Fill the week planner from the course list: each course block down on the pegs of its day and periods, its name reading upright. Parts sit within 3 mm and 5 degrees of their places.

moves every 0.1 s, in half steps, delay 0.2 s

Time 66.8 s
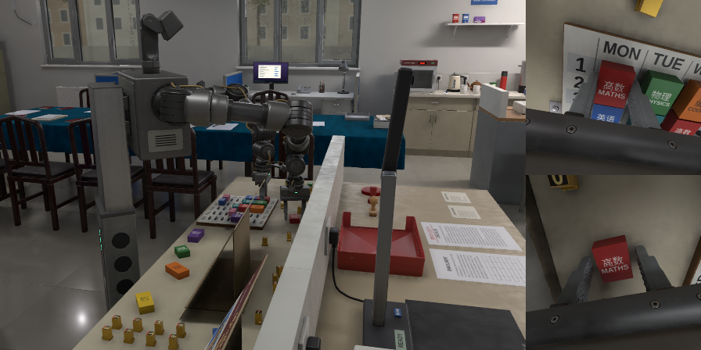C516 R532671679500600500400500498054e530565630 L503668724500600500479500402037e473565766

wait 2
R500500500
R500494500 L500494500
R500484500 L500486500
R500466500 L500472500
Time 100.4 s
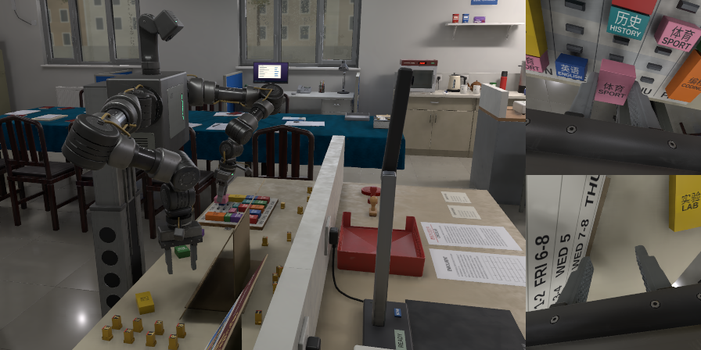C516 R446657547500600500407500462054e406559512 L460660704478597505479500402037e511563742

L498512502
L498520502
L498526502
L500526502
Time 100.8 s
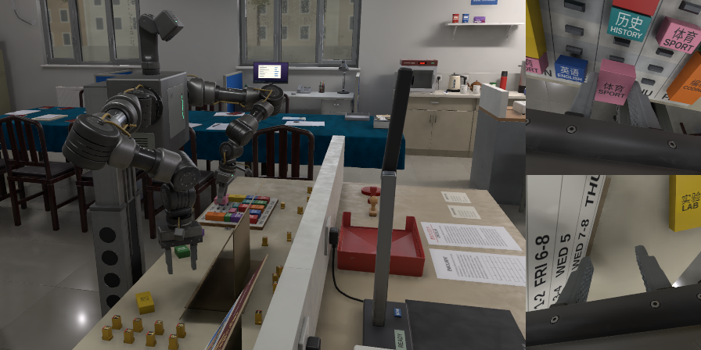C516 R447657547500600500407500462054e406559512 L459661705478597505479500402037e510564742

L500522500
L500518500
L500514500
L500510500
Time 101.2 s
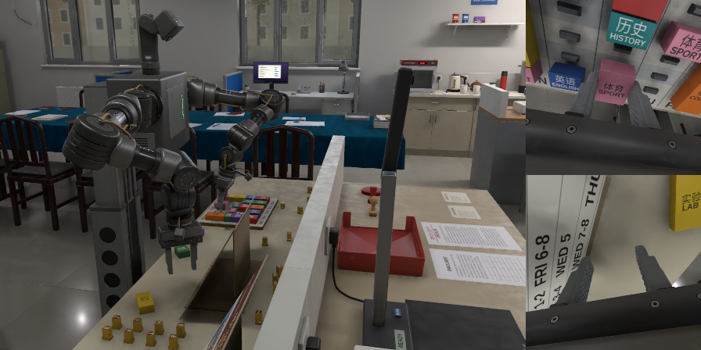C516 R447657547500600500407500462054e406559512 L459666705478597505479500402037e510569742

L500508500500502500510
L500504500500502500509
hold
hold
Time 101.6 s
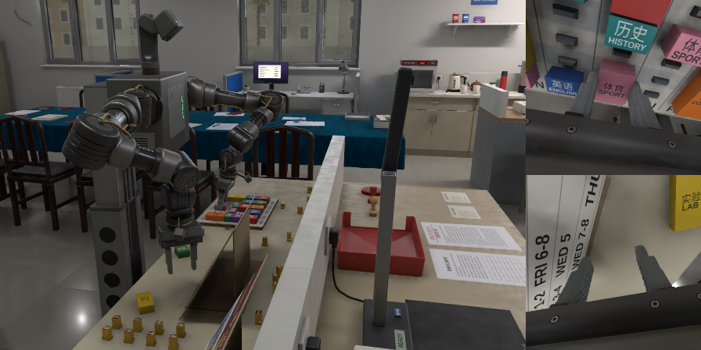C516 R447657547500600500407500462054e407559512 L459667705478597505479500402037e509571743

hold
L500490502
L500480502
L500464500
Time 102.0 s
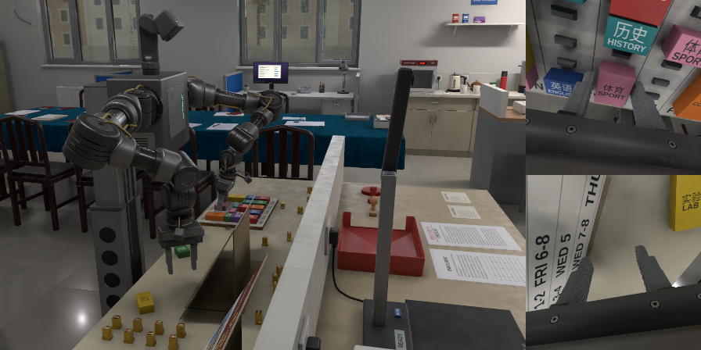C516 R447657547500600500407500462054e407559512 L459668705478597505478500402046e509571742

L500452496500502500500
L514444473498518496500
L528446446499536492508
L544460415497558488500e501442394
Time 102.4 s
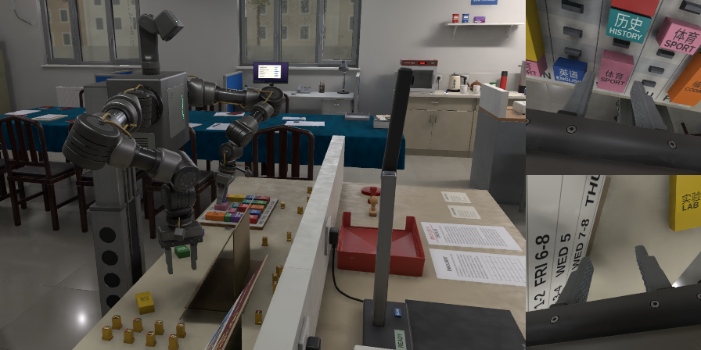C516 R447657547500600500407500462054e406559512 L460660704478598505477500403046e510566742

R500502498 L553478393493572486500e492454383
L560492382491580485500e487468391
L562498380487582487500e480478404
L560500380485582489500
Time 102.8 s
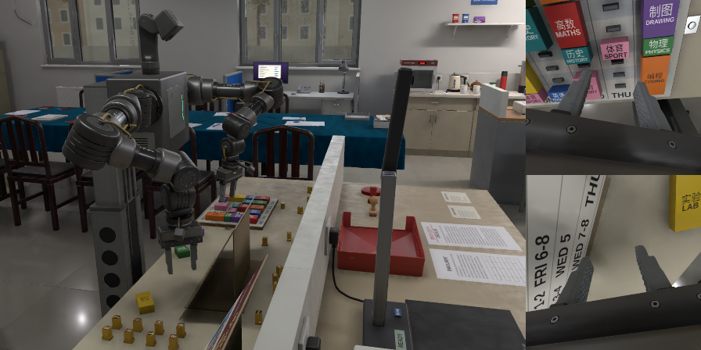C516 R447657547500600500407500462054e407559512 L468654687489599508440500420054e510555724

L560500380483582489500
L558502378483582491500
L556502377480580495500
L551506389482572497500
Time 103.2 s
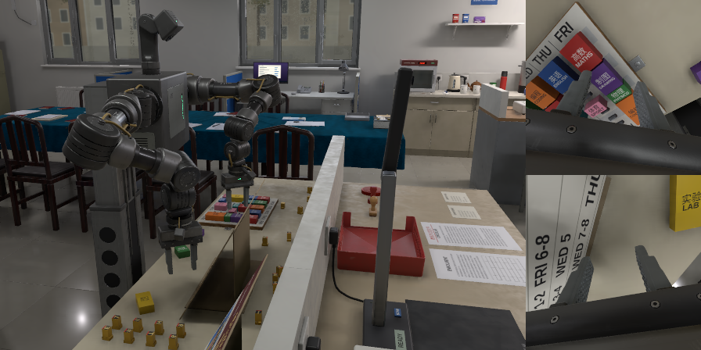C516 R447657547500600500407500462054e407559512 L480654663500600501407500464054e507551708

L544512407484562499500
L532516434488544499500e493528482
L521514459492528499500e499532492
L509510481494514500500e500520502
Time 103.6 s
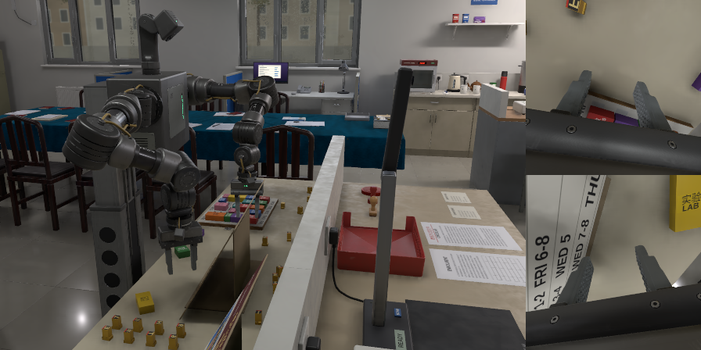C516 R447657547500600500407500462054e407559512 L489655642499600491401500511054e503552699

hold
hold
hold
hold
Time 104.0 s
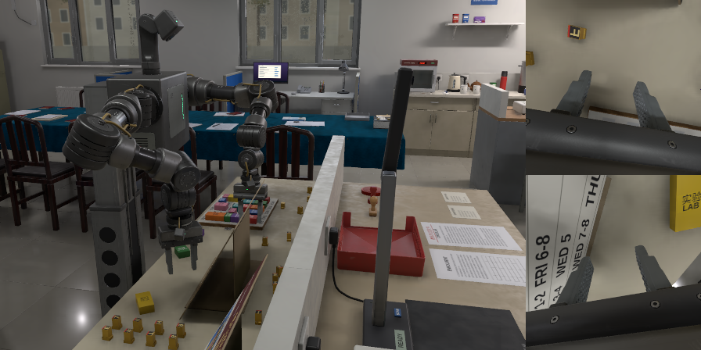C516 R447657547500600500407500462054e407559512 L491657638498599488402500520054e503556698

B496500501
B486500505
B472500511
B458499516
